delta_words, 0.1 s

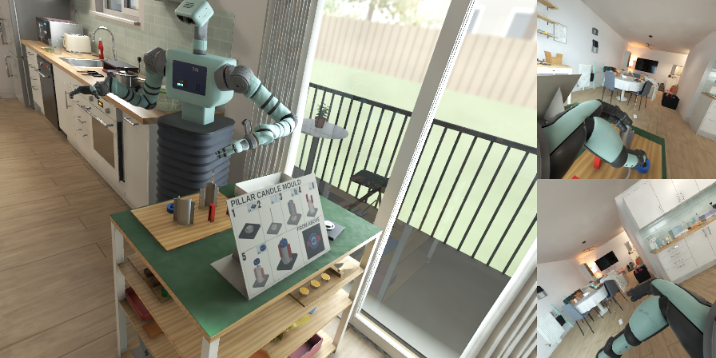R -751 393 1440, 34 20 -92, -94 -3 -35, 81, tips 13 -10 103, 18 89 104, 3 90 105. L -119 473 1212, -86 52 1, 6 8 99, 41, tips 13 -12 105, 20 -66 105, 5 -65 105. Base. Camera 723, 7 42 91, 99 -16 0

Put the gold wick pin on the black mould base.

R right 0 tipaway 0 L right 14 down 23 away 9 tipaway 2 cw 2 tipright 3 close 9t500495500i500505500m500505500 B500500500
